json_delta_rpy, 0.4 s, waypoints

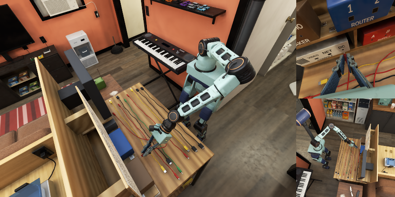R 700 170 74, 74 -8 -67, -11 -99 0, 11. Base. Camera 800 487 889, -32 -58 -74, -80 59 -11

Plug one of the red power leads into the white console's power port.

{"arm": {"position": {"x": 4.5, "y": 1.4, "z": 0.1}, "rotation": {"roll": -0.3, "pitch": -1.0, "yaw": 0.0}, "grip": 0.00}, "base": {"forward": 0.0, "left": 0.2, "turn_left": 0.0}}
